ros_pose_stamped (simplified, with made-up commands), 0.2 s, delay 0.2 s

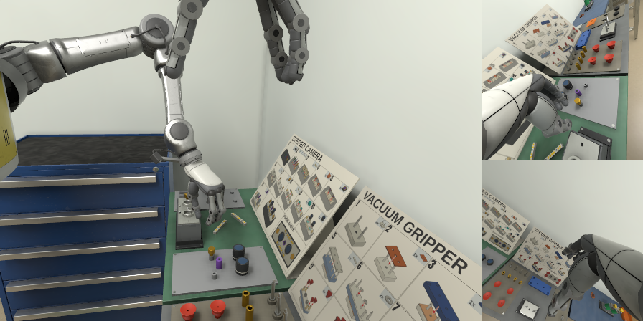R 569 -337 498, 0 0 -100, 100 0 0, 104, tips 9 -10 133, 25 112 135, 7 113 135, -11 113 131. L 568 50 98, -1 -1 -100, -71 70 0, 27, tips 15 -29 134, 25 -73 135, 7 -72 135, -11 -43 71. Base. Camera 516 -672 509, 19 93 -32, 98 -19 4
right_pose: {position: {x: 0.5693, y: -0.3370, z: 0.4982}, orientation: {x: -0.707, y: -0.707, z: 0.001, w: 0.001}}
right_gripper: {position: 0.1037}
right_thumb: {thumb_x: 0.0088, thumb_y: -0.0100, thumb_z: 0.1331}
right_index: {index_x: 0.0249, index_y: 0.1123, index_z: 0.1349}
right_middle: {middle_x: 0.0065, middle_y: 0.1127, middle_z: 0.1353}
right_ring: {ring_x: -0.0114, ring_y: 0.1131, ring_z: 0.1313}
left_pose: {position: {x: 0.5684, y: 0.0503, z: 0.0980}, orientation: {x: 0.387, y: -0.922, z: 0.001, w: 0.007}}
left_gripper: {position: 0.0273}
left_thumb: {thumb_x: 0.0150, thumb_y: -0.0289, thumb_z: 0.1337}
left_index: {index_x: 0.0254, index_y: -0.0726, index_z: 0.1353}
left_middle: {middle_x: 0.0069, middle_y: -0.0723, middle_z: 0.1350}
left_ring: {ring_x: -0.0108, ring_y: -0.0433, ring_z: 0.0711}
base: {forward: 0.0000, left: 0.0000, turn_left: 0.000}

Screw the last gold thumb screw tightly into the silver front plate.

right_pose: {position: {x: 0.5694, y: -0.3362, z: 0.4984}, orientation: {x: -0.707, y: -0.707, z: 0.001, w: 0.001}}
left_pose: {position: {x: 0.5755, y: 0.0207, z: 0.0896}, orientation: {x: 0.612, y: -0.791, z: -0.001, w: -0.001}}
left_thumb: {thumb_x: 0.0154, thumb_y: -0.0288, thumb_z: 0.1337}
left_ring: {ring_x: -0.0108, ring_y: -0.0435, ring_z: 0.0708}
base: {forward: 0.0000, left: 0.0001, turn_left: 0.000}
